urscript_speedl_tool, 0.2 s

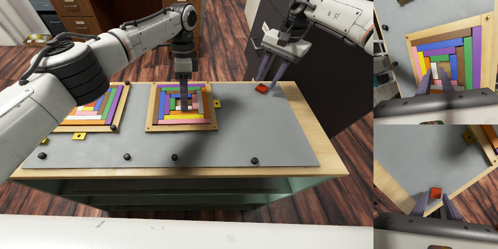R 305 408 491, 0 100 1, -69 -1 72, 46. L -9 425 384, 1 95 -31, -3 31 95, 26. Base. Head 2 55. Camera 462, 0 82 58, 100 0 0

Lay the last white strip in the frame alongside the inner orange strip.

speedl(in_tool([0.000, 0.000, 0.000, 0.00, 0.00, 0.00]), a=5) # right
rq_move(163) # right
speedl(in_tool([0.000, -0.003, -0.001, 0.00, 0.00, 0.00]), a=5) # left
rq_move(189) # left
set_base([0.000, 0.000, 0.00])
set_head([0.00, 0.00])
